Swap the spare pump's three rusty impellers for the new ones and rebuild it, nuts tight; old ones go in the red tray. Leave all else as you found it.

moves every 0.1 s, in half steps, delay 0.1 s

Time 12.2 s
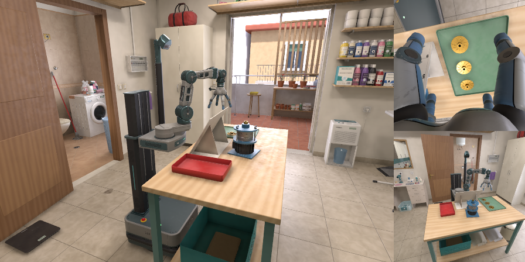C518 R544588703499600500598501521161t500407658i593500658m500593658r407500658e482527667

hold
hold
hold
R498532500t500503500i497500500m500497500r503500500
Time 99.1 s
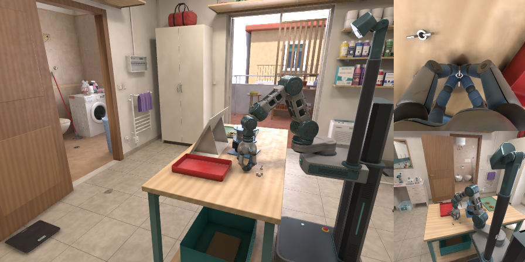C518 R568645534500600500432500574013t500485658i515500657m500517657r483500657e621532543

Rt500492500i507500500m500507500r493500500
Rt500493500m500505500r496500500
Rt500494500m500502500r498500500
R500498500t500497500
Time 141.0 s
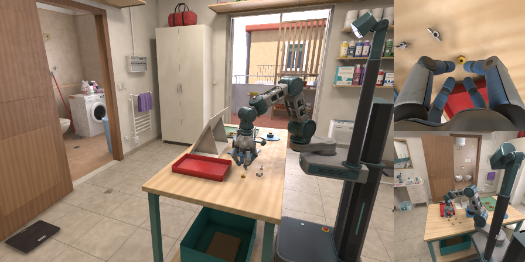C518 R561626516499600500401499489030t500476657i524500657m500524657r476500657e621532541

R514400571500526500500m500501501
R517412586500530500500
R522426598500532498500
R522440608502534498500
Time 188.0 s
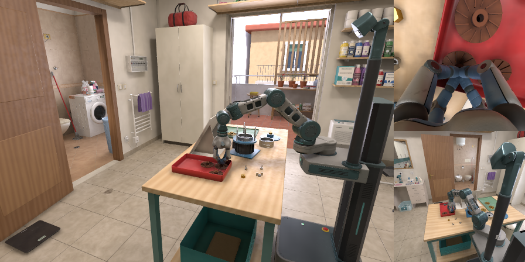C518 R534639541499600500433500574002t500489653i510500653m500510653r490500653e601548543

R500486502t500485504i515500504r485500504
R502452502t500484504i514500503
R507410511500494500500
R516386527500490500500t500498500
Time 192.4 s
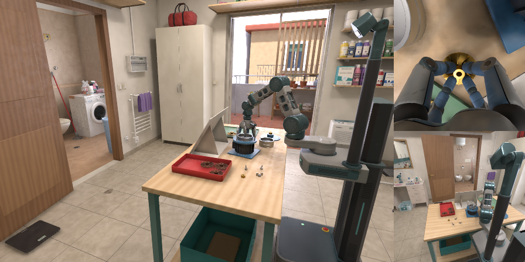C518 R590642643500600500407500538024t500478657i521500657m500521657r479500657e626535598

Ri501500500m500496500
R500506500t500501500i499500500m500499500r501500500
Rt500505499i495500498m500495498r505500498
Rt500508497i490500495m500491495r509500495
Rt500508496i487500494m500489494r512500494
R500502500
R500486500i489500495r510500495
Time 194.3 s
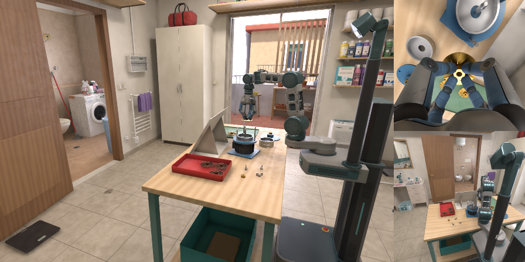C518 R585592625500600501424499565019t500480656i519500657m500518656r481500657e638527574

R472484394498508500500
R477504407500508500500
R481518424500510500500
R488530456498510500500
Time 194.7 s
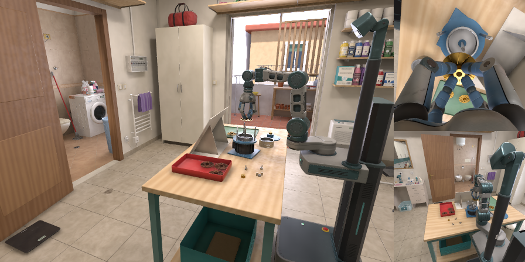C518 R580588603500600500429500571019t500480656i519500657m500518656r481500657e640526563

R496532480498508500500
R499520494i489501495r511501495
hold
hold
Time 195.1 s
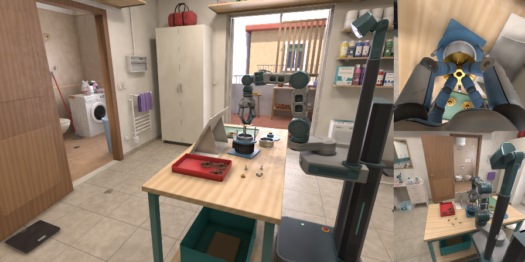C518 R578594596500600500433500575019t500480656i519500657m500518656r481500657e640526560

hold
Ri489501495m499490495r511501495
R500500502i489501495m499490495r511501495
R499502504i489501495m499490495r511501495
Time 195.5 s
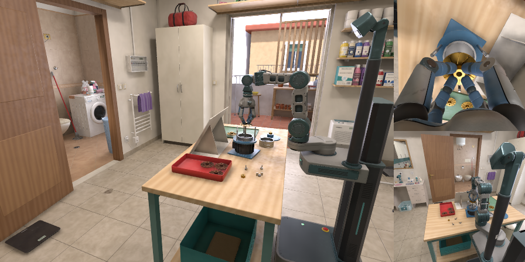C518 R578594596500600500433500574019t500480656i519500657m500518656r481500657e640526560

R499504504i489501495m499490495r511501495
R499504504i489501495m499490495r511501495
R500506502i489502495r511502495
R500520500i489502495r511502495
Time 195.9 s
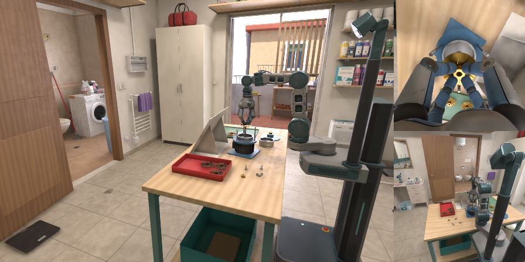C518 R578595597500600500433500574019t500480656i519500657m500518656r481500657e640526561

R500536500i488502495m499490496r511502495
R500552500i488502495m499490496r511502495
R502560500i488502495m499490496r511502495
R500564500i488502494m499490495r511502495
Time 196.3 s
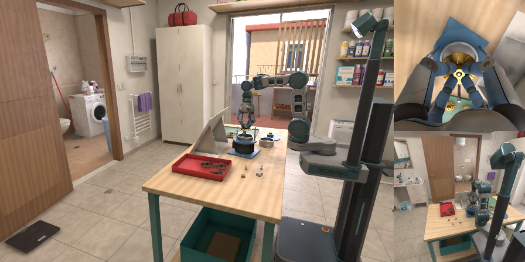C518 R578604597500600500433500574019t500480656i519500657m500518657r481500657e639526561

R500560500i488502494m499490495r511502495e483504498
R500548500i488502494m499490495r511502495
R500534500t500507497i489502494m499490495r511502495
R500518502i489502495m499490495r511502495
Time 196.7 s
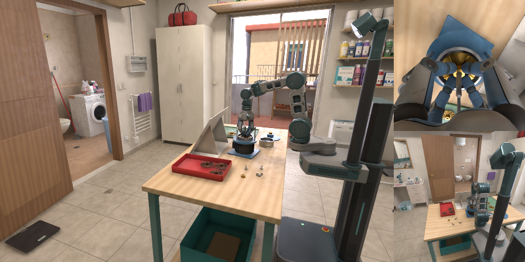C518 R577616597500600500433500574019t500480656i519500657m500518657r481500657e636527561

Ri489502495m499490495r511502495
Ri489502494m499491495r510502495
Ri489502494m499490495r511502495
Rt500505498i491501496m499493496r508501496
Rt500502499i497500499m500497499r503500499
Rt500499500i501500500m500501500r499500500
Rt500497500i503500500m500503500r497500500
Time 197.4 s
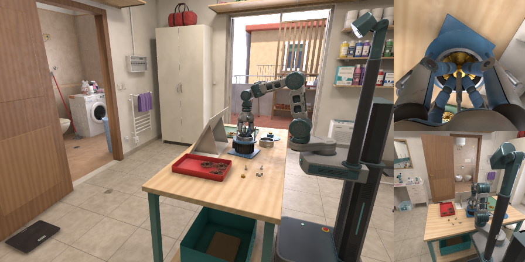C518 R578617597500600500433500574022t500478657i521500657m500519657r480500657e635527562

Rt500497500r497500500
hold
R500498500t500499500i502500500m500503500r497500500
R500482500r498500500
R500458500m500503500r498500500
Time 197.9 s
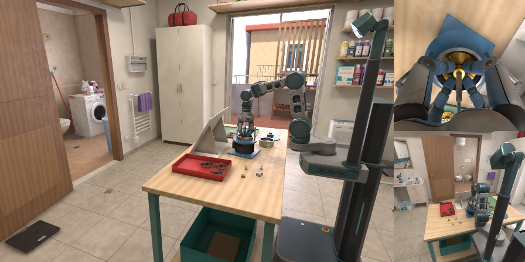C518 R578616597500600500433500574027t500476657i523500657m500522657r477500657e635527562

R500430500m500502501
R500410500t500499501i501500501
R500408500r499500501
R502420502
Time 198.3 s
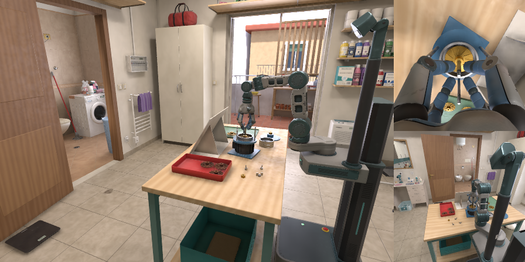C518 R578598597499600500433500574031t500475657i524500657m500525657r476500657e640526560

R512444510
R529466520
R554486539
R576500555
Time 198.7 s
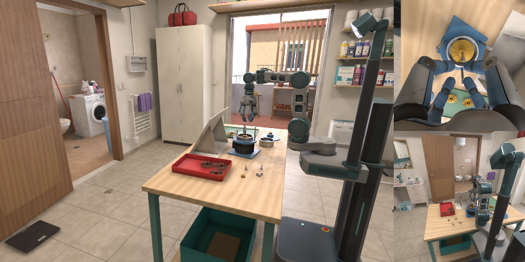C518 R582590600500600500433500574031t500475658i525500658m500525658r475500658e642526560

R590512564
R595524567
R597536568
R595548567
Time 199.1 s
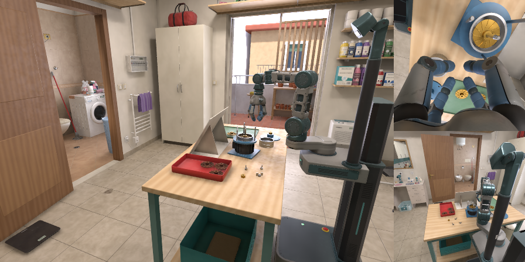C518 R601594614499600500433500574031t500475658i525500658m500525658r475500658e649526560

R588560562
R581570558
R564582547
R549586534
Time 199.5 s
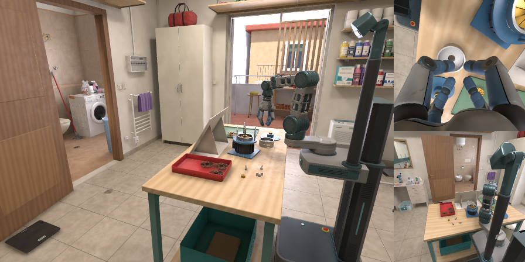C518 R620609627499600499433500574031t500475658i525500658m500525658r475500658e650526565

R529578520
R512560510
R502534502
R500512500
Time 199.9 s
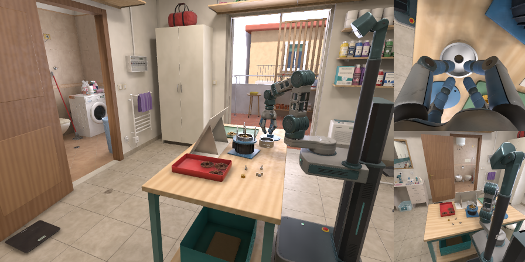C518 R624622630500600499433501574031t500475658i525500658m500525658r475500658e649525570

hold
R500500500
Rt500495500i506500500m500506500r495500500
R500504500t500483500i517500500m500518500r483500500
R500510500t500472500i529500500m500529500r472500500
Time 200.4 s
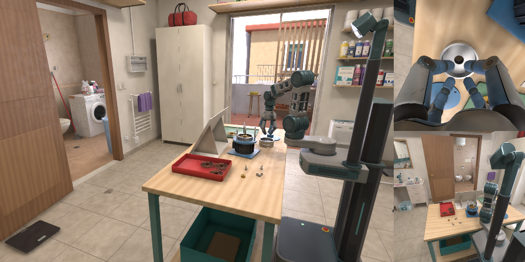C518 R624623630500600500433500574036t500473658i527500658m500527658r473500658e648525570

R500516500t500465500i536500500m500536500r464500500
R502520500t500473499i529500499m500529499r471500499
R502522500t500484499m500518499
R500522500
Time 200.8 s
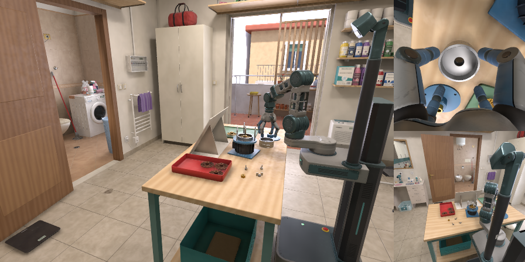C518 R625626630500600500433500574108t500436658i563500658m500563658r438500658e648525572

R500520500
R500518500500502500500
R500516500
R500516500
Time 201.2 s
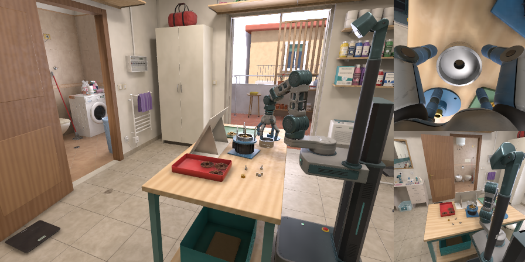C518 R625631630500600499434500575116t500433657i567500657m500567657r433500657e647525575

R500522500
R502530500
R502528500
R500522500
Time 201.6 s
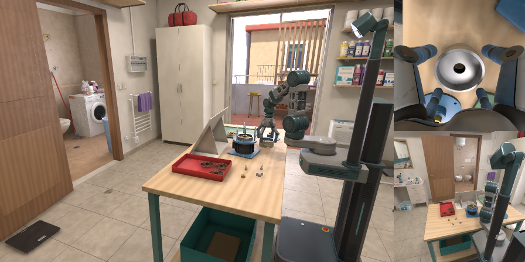C518 R625636630500600499434500575116t500433657i567500657m500567657r433500657e646526577

R500512500
R500504500
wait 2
Rt500506500i494500500m500495500r506500500
hold
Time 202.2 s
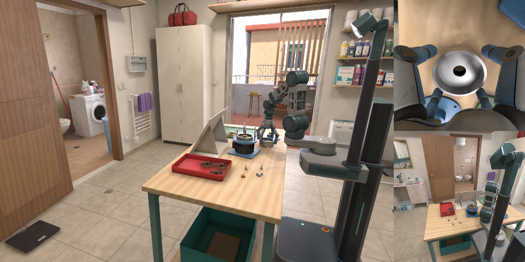C518 R625638630500600500434500575116t500433657i567500657m500567657r433500657e645526579

Rm500494500
Rt500505500i495500500m500495500r505500500
Rt500505500i495500500m500495500r505500500
Rt500505500i495500500m500495500r505500500
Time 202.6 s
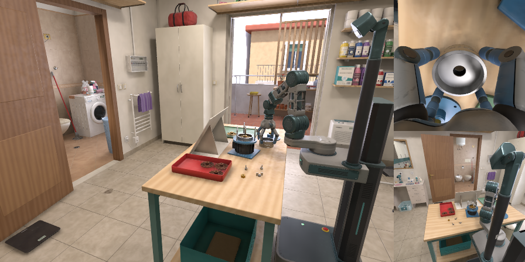C518 R625638630500600500434500575104t500439657i561500657m500562657r439500657e645526579

Rt500500501i499500500m500495500r501500500
Rt500505500i492500500m500492500r508500500
Rt500515498i478500497m500479497r522500497
Rt500524496i465500493m500466493r535500493
R500492500t500525495i463500491m500463491r537500491
R500474500
R498448500
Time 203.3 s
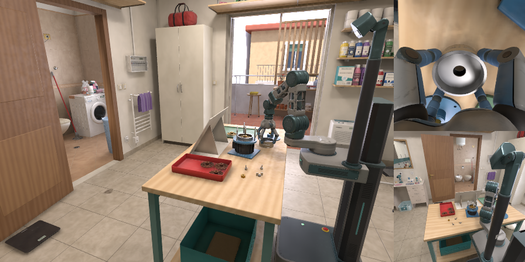C518 R625638630500600500434500575096t500443657i558500657m500558657r443500657e645526579

R496418499
R490398494
R480390486e512502444
R468390476
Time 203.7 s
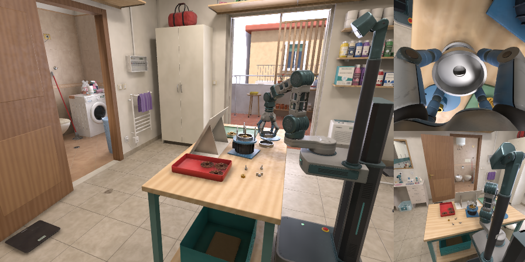C518 R624622630500600500434500575096t500443657i558500657m500558657r443500657e649525569

R456394469
R444404461
R432418452
R419432442
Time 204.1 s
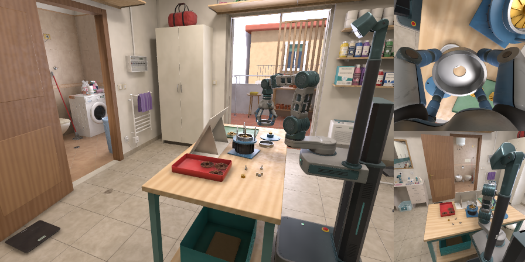C518 R615600623500600500434500575096t500443657i558500657m500558657r443500657e651526561

R412448436
R407466435
R403480434
R407496435
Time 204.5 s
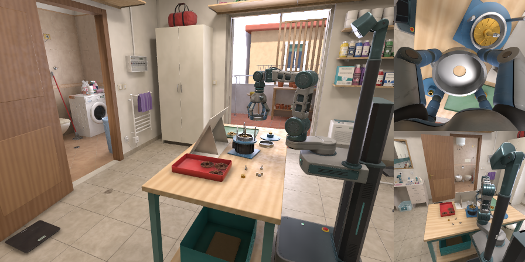C518 R597588610500600500434500575096t500443657i558500657m500558657r443500657e648526560

R417510443
R439522456
R461530472
R478526484
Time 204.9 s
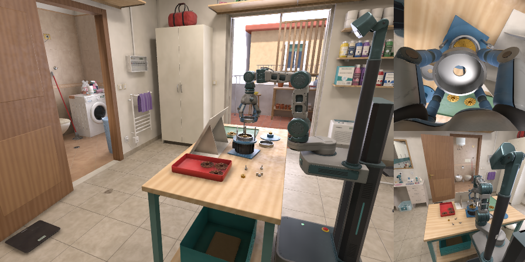C518 R580590598501600500434501575096t500444657i558500657m500558657r443500657e641526560

hold
hold
hold
R500502500500498500500
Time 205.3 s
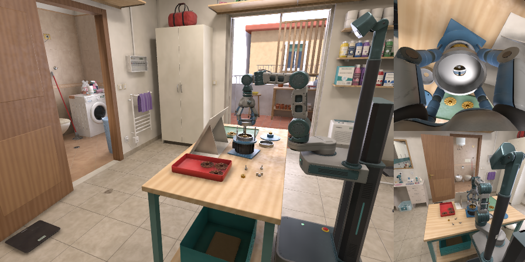C518 R578593596500600500434500575096t500444657i558500657m500558657r443500657e640526560

R500508500
R502526500
R502546500
R500564500
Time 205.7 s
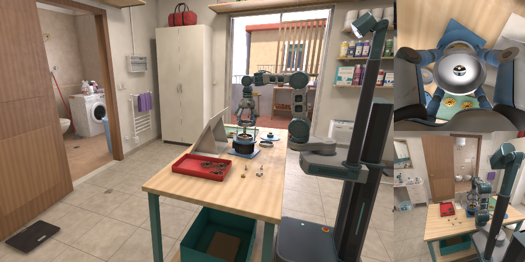C518 R578596596500600500433500574096t500444657i558500657m500558657r443500657e640526560

R500570500
R500560500
R500544500
R500522500
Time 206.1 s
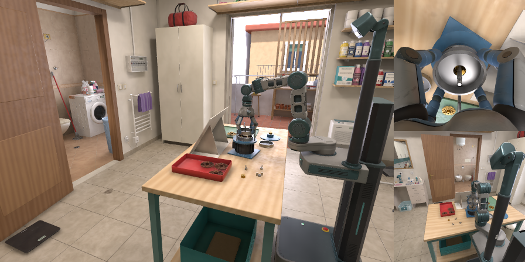C518 R578610596500600500433501574096t500444657i558500657m500558657r443500657e638526561

R502506500
hold
hold
R500502502t500517498i472500495m500472495r528500495
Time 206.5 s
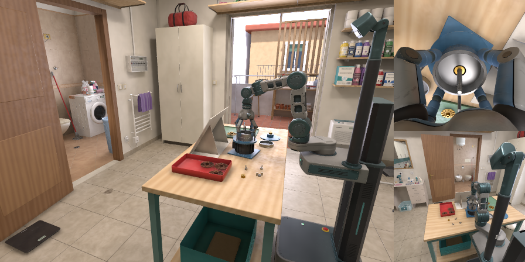C518 R578613596500600500433500574096t500443657i558500657m500558657r443500657e637526561

Rt500506499i490500499m500490499r509500499
Rt500499500i501500500m500501500r499500500
Rt500497500i503500500m500503500r497500500
Rt500495500i505500500m500505500r495500500
Rt500490500i510500500m500510500r490500500
R500500500m500507500r492500500
Rt500495500i505500500r495500500
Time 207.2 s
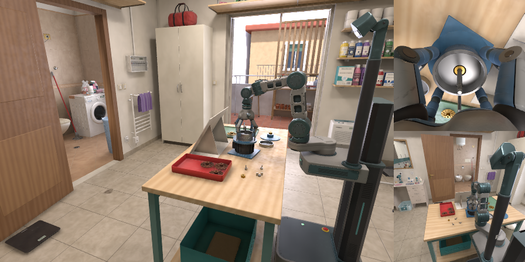C518 R578613596500600500433500574112t500435657i565500657m500565657r435500657e637527561

Ri501500500m500501500
Ri499500500
R500496500
R500480500
R500460500
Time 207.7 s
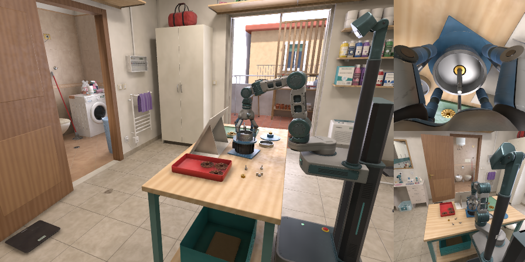C518 R578612596500600500433500574117t500432657i568500657m500568657r433500657e637527561

R500438500
R500424502
R501430506
R503446514
